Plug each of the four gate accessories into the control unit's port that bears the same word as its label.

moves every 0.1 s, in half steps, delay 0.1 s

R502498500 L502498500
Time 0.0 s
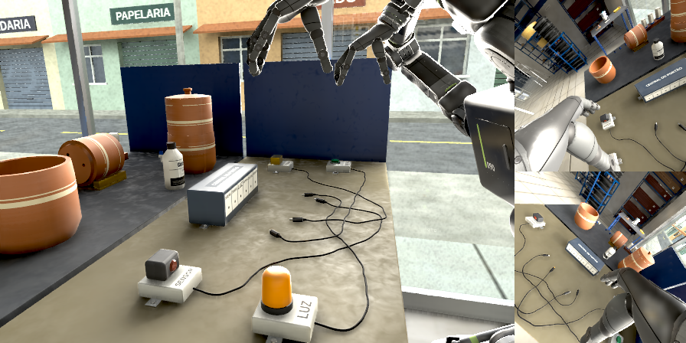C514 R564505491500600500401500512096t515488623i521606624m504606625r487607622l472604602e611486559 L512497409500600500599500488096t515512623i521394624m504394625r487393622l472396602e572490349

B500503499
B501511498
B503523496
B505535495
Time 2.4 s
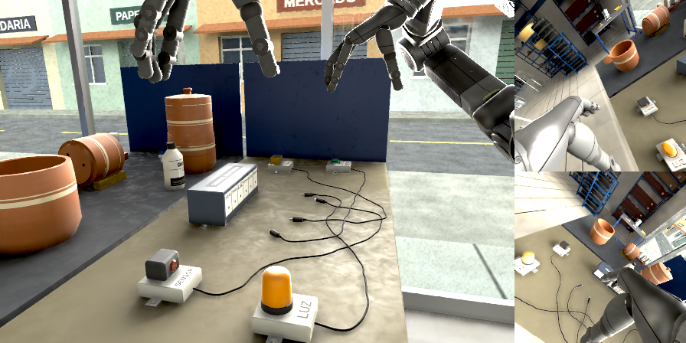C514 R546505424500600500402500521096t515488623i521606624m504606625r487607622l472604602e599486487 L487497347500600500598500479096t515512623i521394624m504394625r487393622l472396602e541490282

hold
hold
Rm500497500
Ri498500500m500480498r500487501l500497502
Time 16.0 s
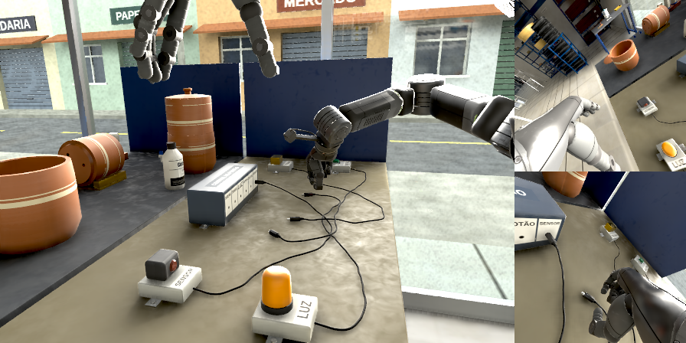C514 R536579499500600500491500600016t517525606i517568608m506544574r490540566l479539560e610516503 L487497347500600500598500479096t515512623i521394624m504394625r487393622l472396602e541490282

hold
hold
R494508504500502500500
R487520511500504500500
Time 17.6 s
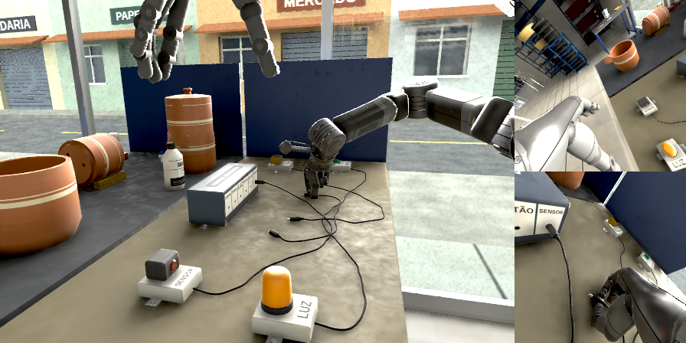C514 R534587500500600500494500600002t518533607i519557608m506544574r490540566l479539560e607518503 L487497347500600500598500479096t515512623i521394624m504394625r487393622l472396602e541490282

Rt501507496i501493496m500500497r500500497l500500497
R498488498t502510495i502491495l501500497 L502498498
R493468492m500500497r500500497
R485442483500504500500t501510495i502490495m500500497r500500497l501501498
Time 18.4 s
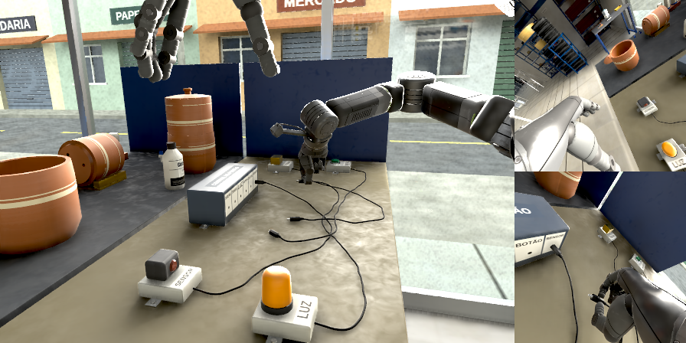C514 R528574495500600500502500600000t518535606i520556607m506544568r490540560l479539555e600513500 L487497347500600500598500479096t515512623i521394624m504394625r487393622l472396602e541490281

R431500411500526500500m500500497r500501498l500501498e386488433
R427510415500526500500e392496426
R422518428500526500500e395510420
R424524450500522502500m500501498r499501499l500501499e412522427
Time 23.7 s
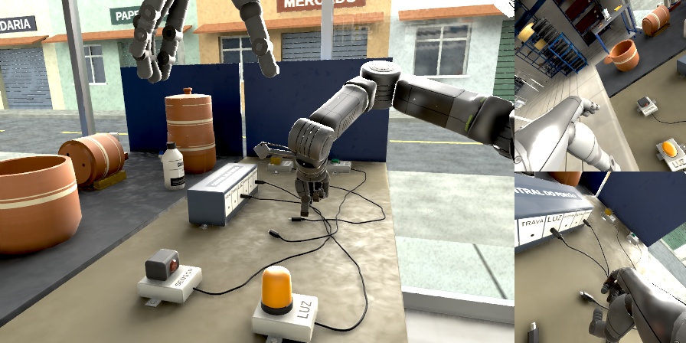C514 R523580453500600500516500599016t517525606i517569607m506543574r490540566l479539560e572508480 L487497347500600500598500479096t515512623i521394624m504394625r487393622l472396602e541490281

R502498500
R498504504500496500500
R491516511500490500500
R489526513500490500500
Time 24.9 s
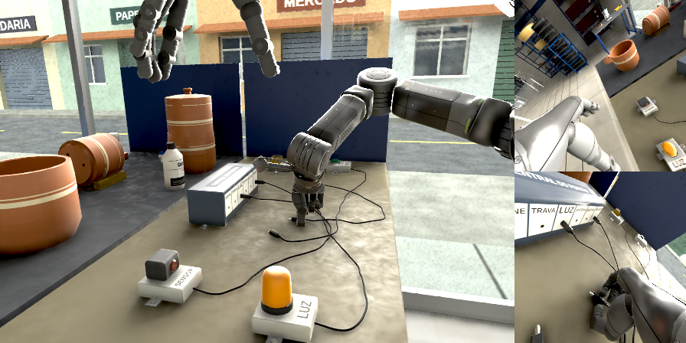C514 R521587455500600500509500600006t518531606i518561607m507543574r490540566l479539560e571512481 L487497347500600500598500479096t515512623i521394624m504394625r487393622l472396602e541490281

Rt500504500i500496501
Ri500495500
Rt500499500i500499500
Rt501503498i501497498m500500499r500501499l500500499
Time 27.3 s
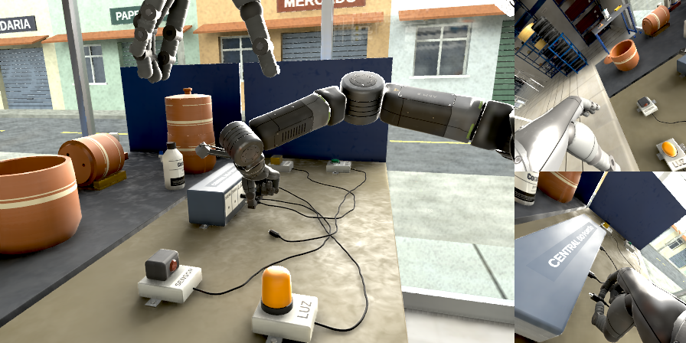C514 R495579463503599511533489594000t518536605i519556607m507545563r490543556l478542551e556514462 L487497347500600500598500479096t515512623i521394624m504394625r487393622l472396602e541490281

R475498508500506502500
R484496505
R488498505
R488498503
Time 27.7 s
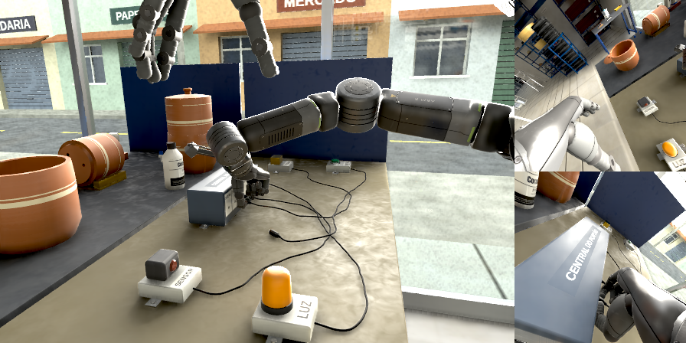C514 R489579464503599510539489591000t518536605i519556607m507545562r490543556l478542551e553517456 L487497347500600500598500479096t515512623i521394624m504394625r487393622l472396602e541490281

R488498503500498500500
R486498501500496502500
R484498503500496502500
R482498503
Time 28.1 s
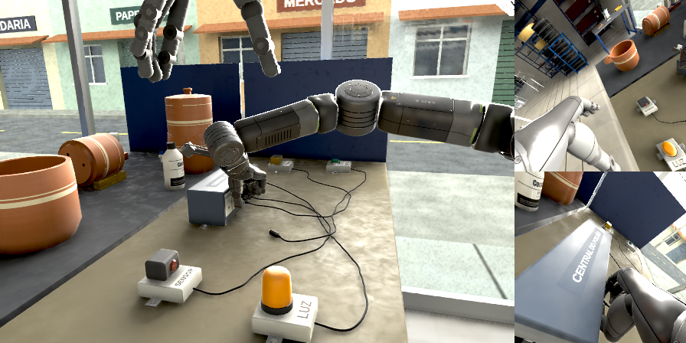C514 R487579465503599510538489592000t517537605i519556608m507545562r490543556l478542551e552519454 L487497346500600500598500479096t515512623i521394624m504394625r487393622l472396602e541490281

R484498501
R488498499
hold
Rt505520488
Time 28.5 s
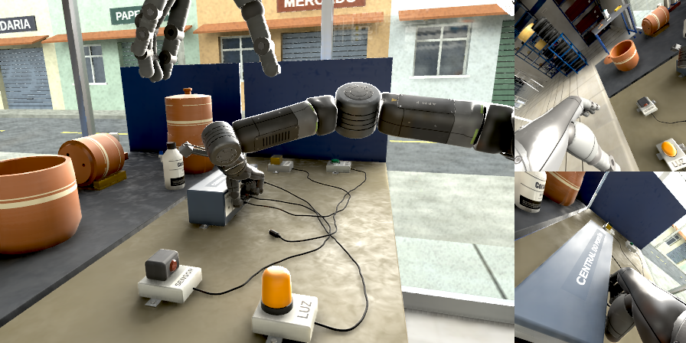C514 R486579465502599510538489592000t515537605i519556608m507545562r490543556l478542551e551520452 L487497347500600500598500479096t515512623i521394624m504394625r487393622l472396602e541490282

hold
R492498499t504515491i503483489
R500498498t502505497i501493497
R506498500t501499500i500499500
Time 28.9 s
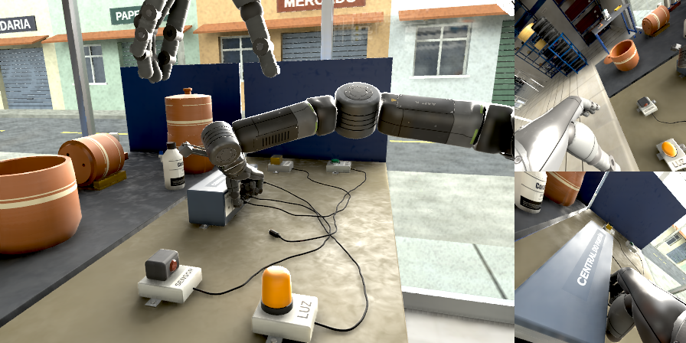C514 R485579465502599511538489592000t514538605i519557608m507545562r490543556l478542551e551520452 L487497347500600500598500479096t515512623i521394624m504394625r487393622l472396602e541490282

Rt501498500i499500500
R506500498t501498500i500501499
R510500495t501497500i500501499
R514496495t501494501i500505499m500499502r500499501l500499501
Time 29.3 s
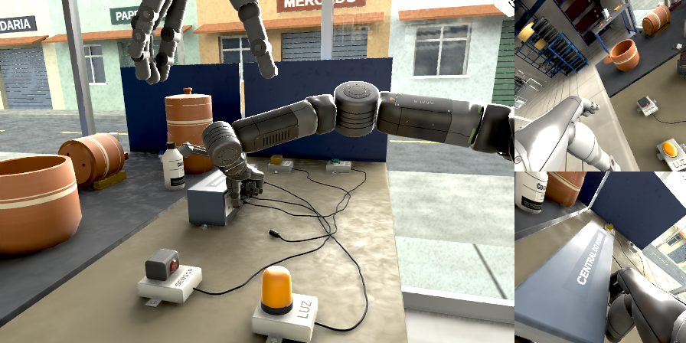C514 R485579465502599511537490592002t514535605i518560609m507545562r490543556l478542551e551519453 L486497346500600500598500479096t515512623i521394624m504394625r487393622l472396602e541490281

R524486494t501492501i499508499m500499506r500498504
R533476487500502500500t502495501i499508499r500499503l500499504e514472519
R544468474498510500500i500503500m500500506r500499507l501498506
R549466458496520500500t501498500i500502500m500500506
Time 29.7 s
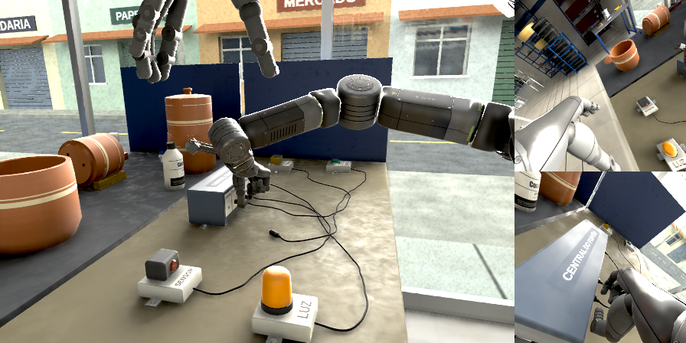C514 R490576463502599510538490592013t516528606i517568607m507544568r490541560l478541554e553516457 L487497347500600500598500479096t515512623i521394624m504394625r487393622l472396602e541490281

R544472442494530502500t501498500l500500503e499478488
R537482429494536502500m500500503r500500502l500500502e491474465
R530490421494540502500r500500502e486478453
R526496422492540503500
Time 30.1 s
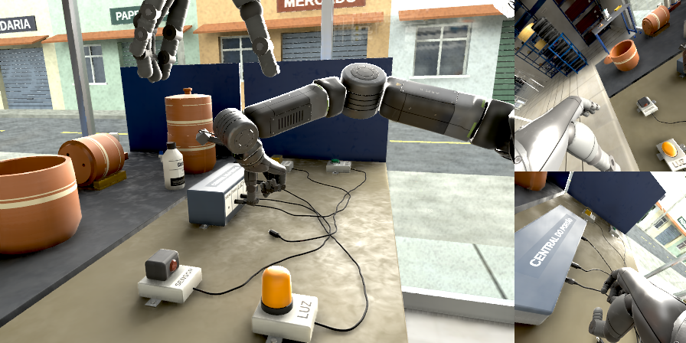C514 R499572451502600507557493582016t517526606i517569607m507544573r490541565l478540558e555510456 L487497347500600500598500479096t515512623i521394624m504394625r487393622l472396602e541490281

R526508424492538503500l501500501
R528520428492536503500
R527534440494530502500e491488463
R525542456494524502500e495456442
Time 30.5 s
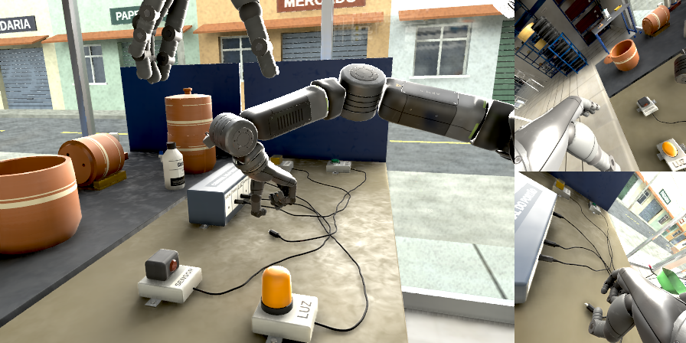C514 R504575435501600501576498565016t517526606i517569607m507544574r490541566l479540559e552510451 L487497347500600500598500479096t515512623i521394624m504394625r487393622l472396602e541490281

R514526477498516502500e496460444
Re498488474
hold
hold
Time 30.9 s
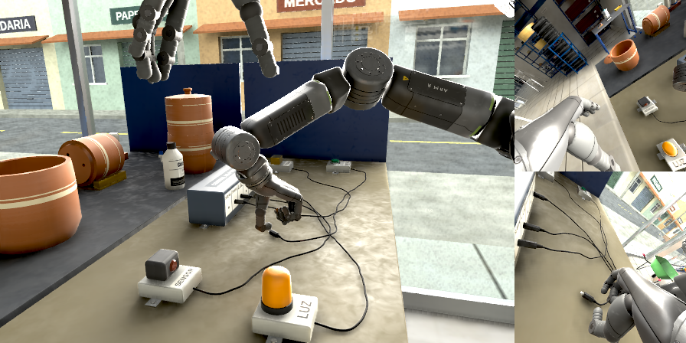C514 R506580431500600501582500558016t517526606i517569607m507544574r490541566l479540559e552503442 L487497346500600500598500479096t515512623i521394624m504394625r487393622l472396602e541490281

hold
R503512508498502500500
R503524516498506500500
R503532516e494520502
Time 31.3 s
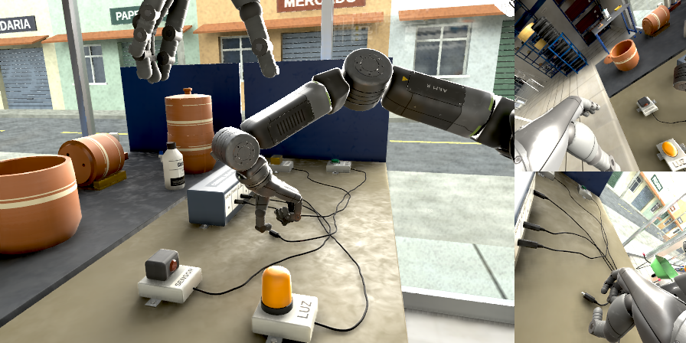C514 R506581432500600500582500557016t517526606i517569607m507544574r490541566l479540559e552504443 L487497346500600500598500479096t515512623i521394624m504394625r487393622l472396602e541490281

R503528510500504500500t500502500i500497500e494516494
R504522502t500505500i500495500e493514492
R504514500e496512496
R502504500i500495500
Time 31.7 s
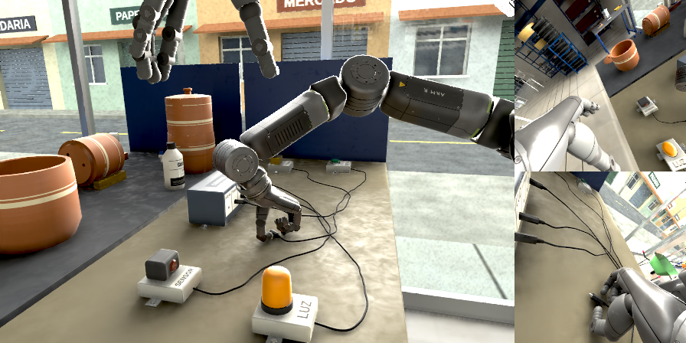C514 R506587433500600500584500555011t517529606i517565607m507544574r490541566l479540559e551507443 L487497346500600500598500479096t515512623i521394624m504394625r487393622l472396602e541490281

Ri500496500
Rt500501501i500496501
Rt500502501i500496501
Rt500503500i500496501
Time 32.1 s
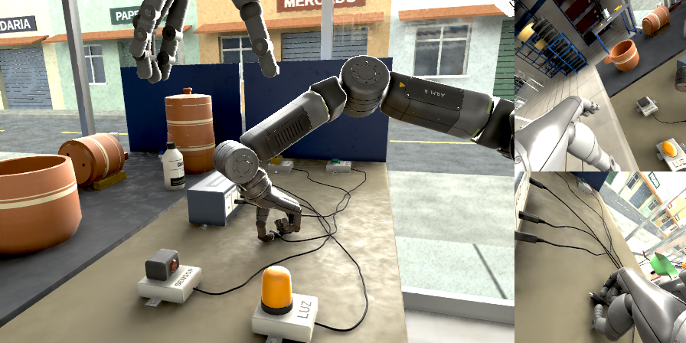C514 R506587433500600500584500555006t517531606i518561607m507544574r490541566l479540559e551507443 L487497346500600500598500479096t515512623i521394624m504394625r487393622l472396602e541490281

Rt500504500i500495501
Ri500495500
Rt500500499i500499499
Rt501504497i501496497m500500498r500500498l500500499
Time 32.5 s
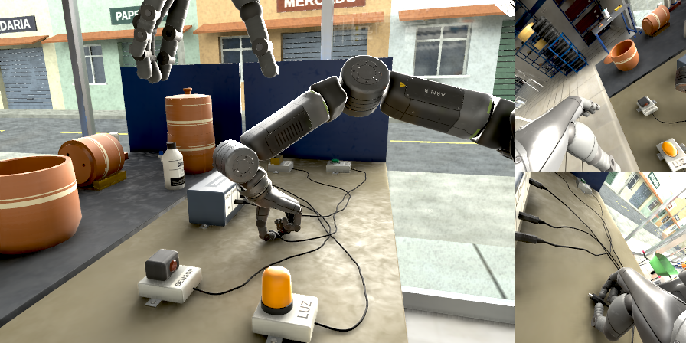C514 R506587434500600500584500555002t517534607i518557608m507544574r490541566l479540559e551507443 L487497346500600500598500479096t515512623i521394624m504394625r487393622l472396602e541490281

R502494504t502509495i502492495m500500497r500500497l500500497
R503474512t502510495i502491496m500500497
R504450524500494500500t501510496i502491496m500500497r500500497l501500497e512490531
R503428536502486500500i501490496m500500497r500500497e517484539
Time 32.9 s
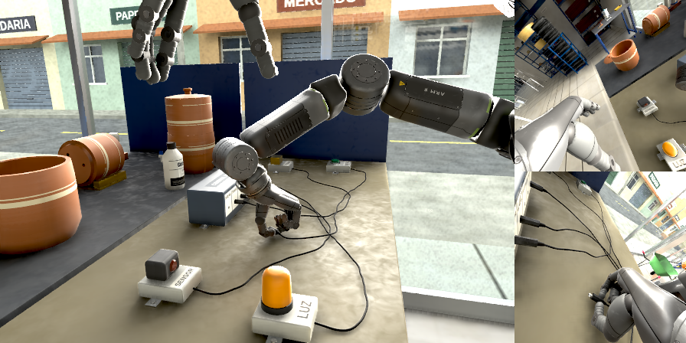C514 R506584435500600500583500555000t518535605i520556607m507544571r490540563l479540557e551506443 L486497346500600500598500479096t515512623i521394624m504394625r487393622l472396602e541490281

R506430556502478498500t501510495i501490495m500500497r500500497l500500498e521474536
R510442575504470498500m500500497r500500497l500500498
R515468593506466496500
R516492601506464496500m500500497r500501497l500501498
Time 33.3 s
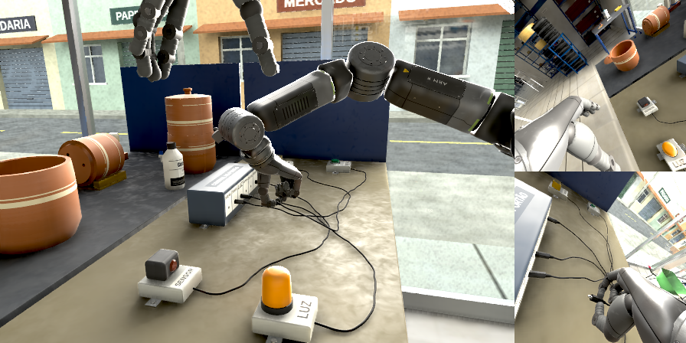C514 R507572447501600502573498568000t517536605i522556608m507544567r490540560l479540554e556500452 L487497346500600500598500479096t515512623i521394624m504394625r487393622l472396602e541489281

R516502605506464498500
R518504603506464498500
R520504605506464498500t502509496i498490493m500501498r499501498l500501498e542510571
R518504605506466498500e546522577
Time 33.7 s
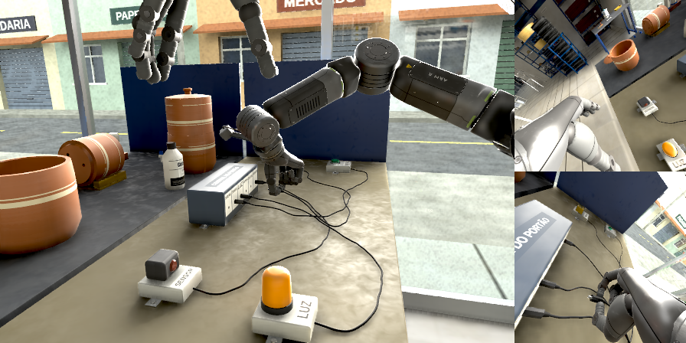C514 R510572468503600506553493584000t517536605i522556608m507544564r490541557l479541552e564497464 L487497347500600500598500479096t515512623i521394624m504394625r487393622l472396602e541489281

R512510601504468498500e542534573
R499512596506470498500e535534559
R488522575504476498500e513548537
R470526549e491548513
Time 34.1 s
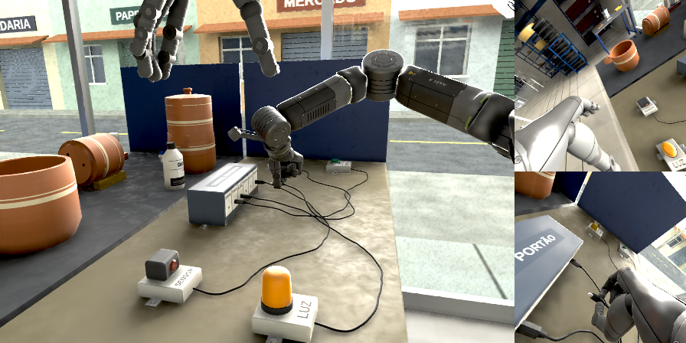C514 R511575489504599510533490594000t518535606i519556608m507545563r490542556l478542551e573502479 L487497347500600500598500479096t515512623i521394624m504394625r487393622l472396602e541490282

R470518522
R485512507
hold
R502496498
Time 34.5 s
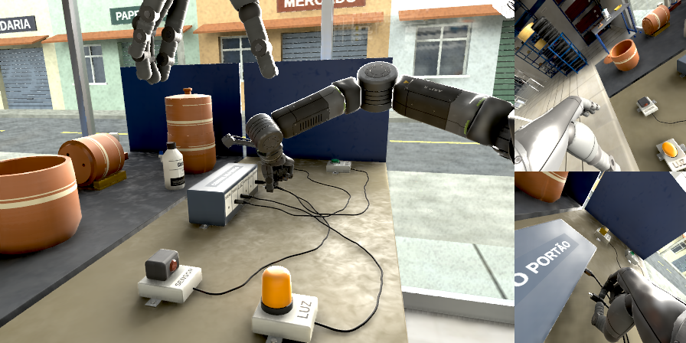C514 R506579493504599510530489595000t518535606i519556608m507545563r490542556l478542551e571509480 L486497347500600500598500479096t515512623i521394624m504394625r487393622l472396602e541490281

hold
R498498498t502512494i502488492r500501500
R484500503t503519489i504482487l500500501
R470500506502502502500t504521487i504480485
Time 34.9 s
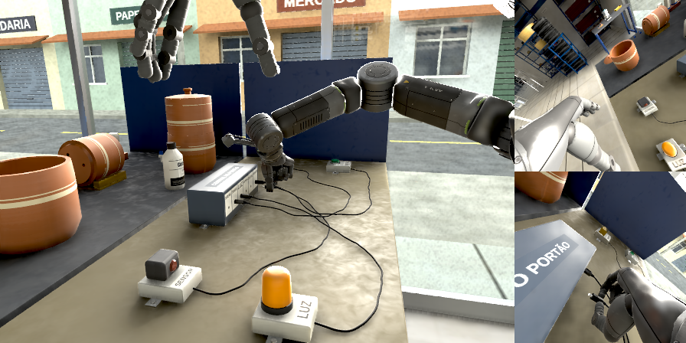C514 R506579493503599510530489595000t518535606i521556608m507545563r490542556l478542551e571509480 L487497347500600500598500479096t515512623i521394624m504394625r487393622l472396602e541490281

R467500509t504521487i503479484
R471498508t503521488i504479485
R479496508l500500499
R486496505
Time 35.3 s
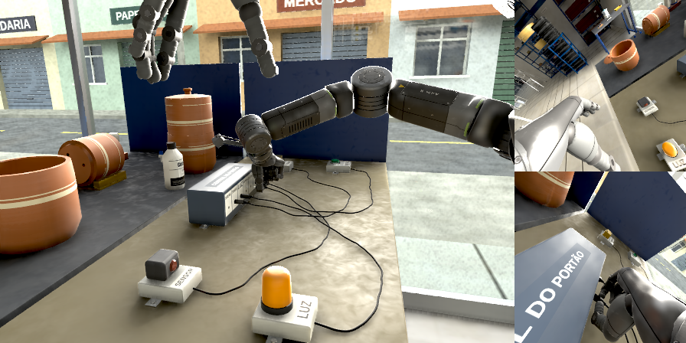C514 R499579495503599511531489594000t519536605i519556608m507545563r490543556l478542551e566512476 L487497347500600500598500479096t515512623i521394624m504394625r487393622l472396602e541490281

R490498503500502500500
R488498501
R486498499500504500500
R484496499500506502500
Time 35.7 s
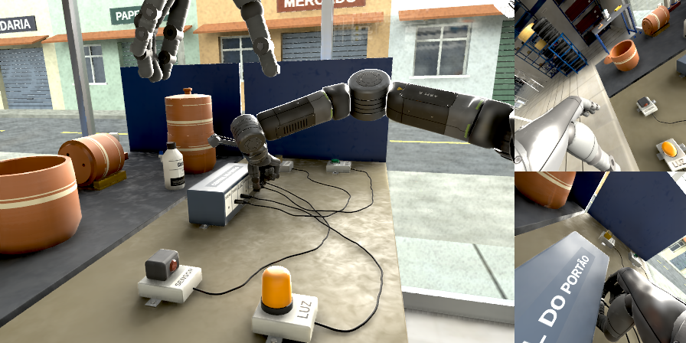C514 R497579496504599511533489594000t517536605i519556608m507545563r490543556l478542551e564513474 L487497347500600500598500479096t515512623i521394624m504394625r487393622l472396602e541490281

R482498499500506502500
R480498500500504502500
R484500499500502500500
Ri505478483
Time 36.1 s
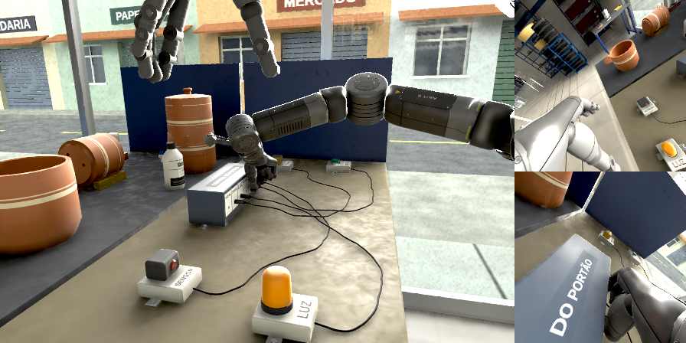C514 R495579496504599511537489592000t515537605i519556608m507545563r490543556l478542551e561515471 L487497347500600500598500479096t515512623i521394624m504394625r487393622l472396602e541490282

Rt505520487i505479484
hold
hold
R500498496t503511494i502488493
R506498498t501500500i500499500
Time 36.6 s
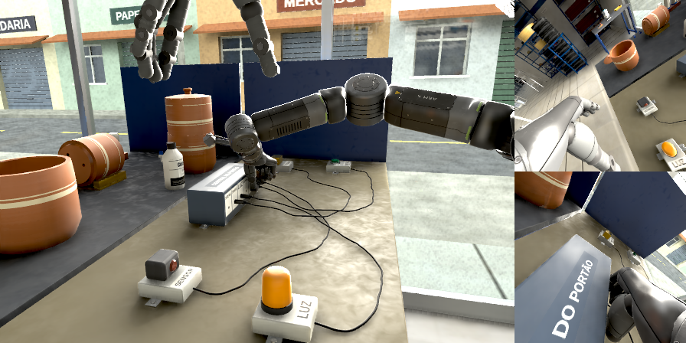C514 R495579496503599511537489592000t514537605i519556608m507545563r490543556l478542551e561516470 L487497347500600500598500479096t515512623i521394624m504394625r487393622l472396602e541490282

R506498498t500499500i498500500
Rt500498500i496501499
R508498497t500498501i499501499
R514496495t500497501i499501499
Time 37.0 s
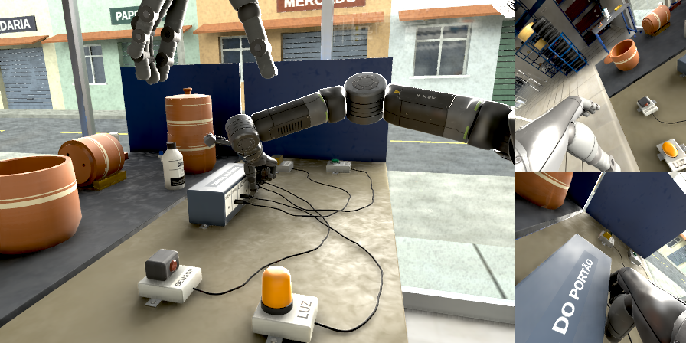C514 R495579496503599511536489592002t514535605i519559609m507545563r490543556l478542551e562515471 L486497347500600500598500479096t515512623i521394624m504394625r487393622l472396602e541490281

R523486492t501491502i498508499m500499504r500499502l501499503e511484509
R531476490t502491502i498509499m500499506r500498506e519474515
R547464484498490500500t502495500i499506499m500500506r500500505l501498506e539460531
R562458475494480500500m500500506r500499503l500499503
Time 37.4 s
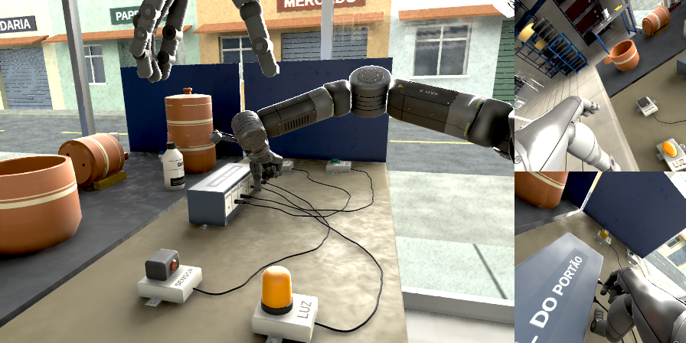C514 R500576494503599511536489593014t516526607i517567608m507544568r490541560l478540553e565511474 L487497347500600500598500479096t515512623i521394624m504394625r487393622l472396602e541490281

R571454464492472501500t500495499i499505500m500500505r500500502
R575456456490468499500t500490500i499511500r500500502l500500502
R574458452490466499500t499489503i498512503m499500502r500500502e578468544
R573460452490466501500t499492503r500500502e575474538
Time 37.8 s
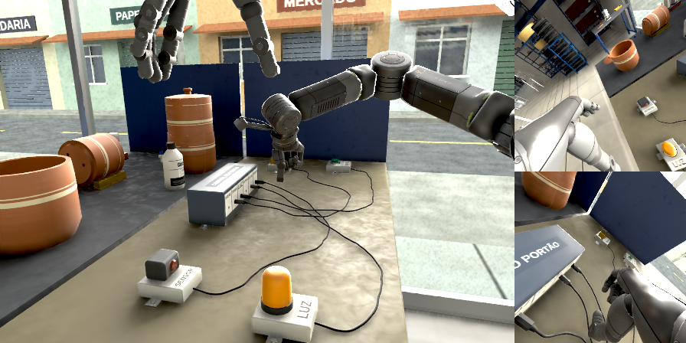C514 R514568487501600506517494598025t516519607i516575608m507544573r490541563l478539557e579503485 L487497347500600500598500479096t515512623i521394624m504394625r487393622l472396602e541490281

R567466455492470501500r500500502l501500502e565484531
R555468462492474501500r500500502e552492524
R532482477494484498500r500499501e529494512
Rr500499501e508498503
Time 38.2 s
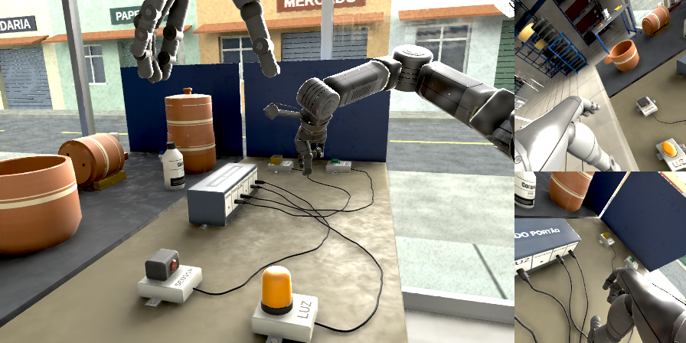C514 R526561479499600500497500600034t515514610i515581610m506544574r490541565l479539559e593499492 L487497347500600500598500479096t515512623i521394624m504394625r487393622l472396602e541490281

R502498498
hold
hold
hold
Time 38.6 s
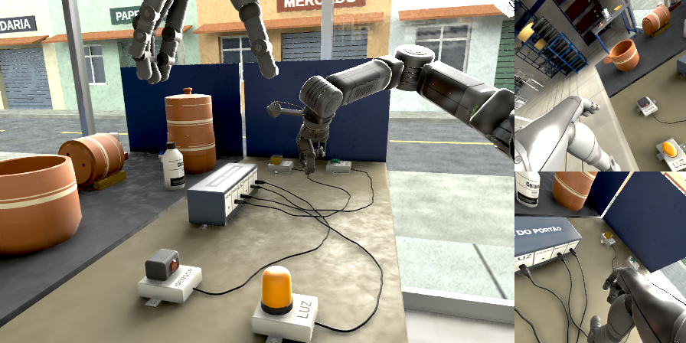C514 R527561478500600500496500600034t515514610i515581610m506544574r490540566l479539559e595498493 L486497347500600500598500479096t515512623i521394624m504394625r487393622l472396602e541490281

R483506511504508500500t501502497i501497497
R462514525506518500500t501508497i501492497
R441524537508528499500t502512497i502488498
R429526544510532499500t501511499i501490500
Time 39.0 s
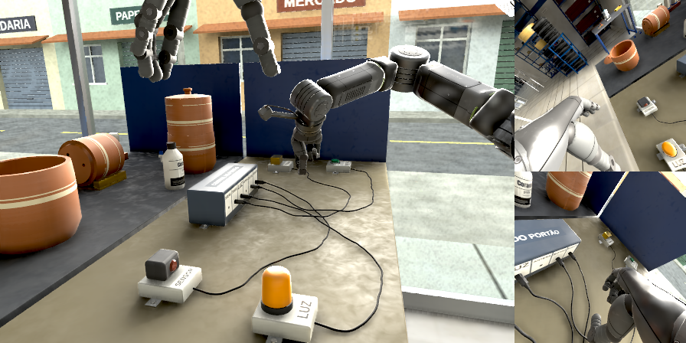C514 R522563482501600502504498600026t516518607i516575608m506544574r490540566l479539559e591499491 L487497347500600500598500479096t515512623i521394624m504394625r487393622l472396602e541490281

R424528548512536499500t500502500i500495500e414522449
R425530546510534499500i500497500e411530443 Le498502502
R427534542508528501500t500498500e415542442
R435538537506518502500t500502500e428548447
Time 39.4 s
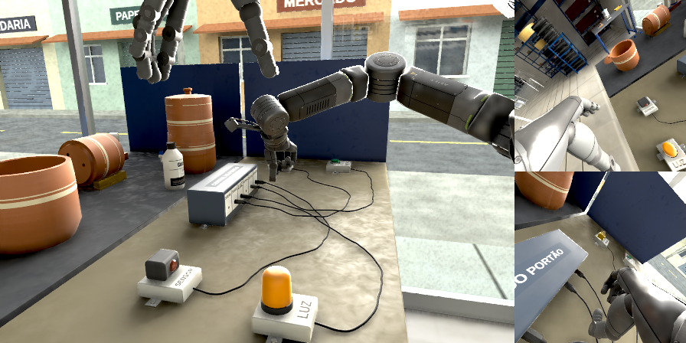C514 R506570491503600508527491596017t517523607i517567608m506544574r490540566l479539559e575503481 L487497347500600500598500479096t515512623i521394624m504394625r487393622l472396602e541490282

R448538526504510502500e445550458
R465536515t500502499i500496499r500500499e459542469
R482524505t500502500i500497500r500500501
R496512502t501504500i501495500r500500501
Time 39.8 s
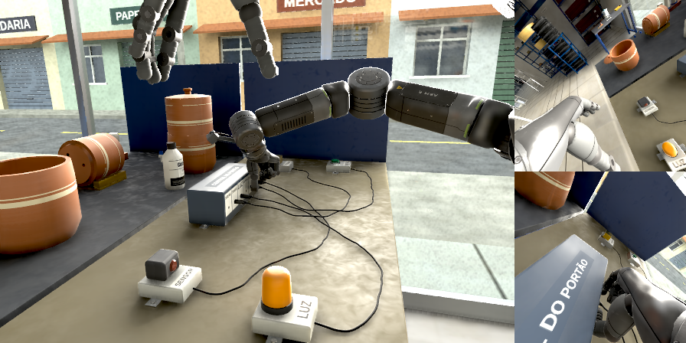C514 R497577496504599510533490594014t517526607i517566608m506544574r490540566l479539559e564512473 L487497347500600500598500479096t515512623i521394624m504394625r487393622l472396602e541490281

R502504500t501504500i501495500r500500501
Rt501504500i501495500
Rt500503500i500495500r500500499
Rt500503500i500495500
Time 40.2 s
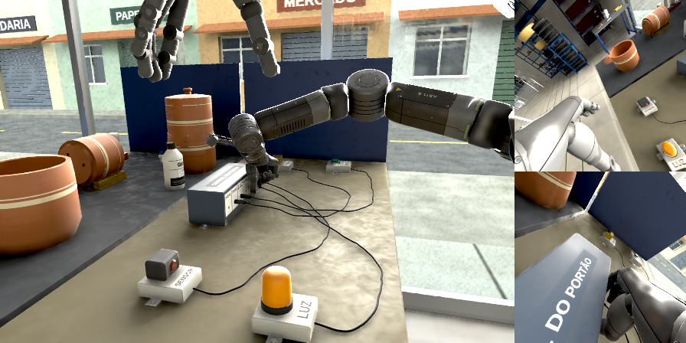C514 R496579496503599510533489594007t518530606i519560608m506544574r490540567l479539559e563513472 L487497347500600500598500479096t515512623i521394624m504394625r487393622l472396602e541490281

Rt500503500i500495500
Rt500503500i500499500
Rt500501500i500499499
Rt500503498i501495497m500500499r500500499l500500499
Rt501507496i502490495m501500497r500500497l500500497
Rt501510494i502488493
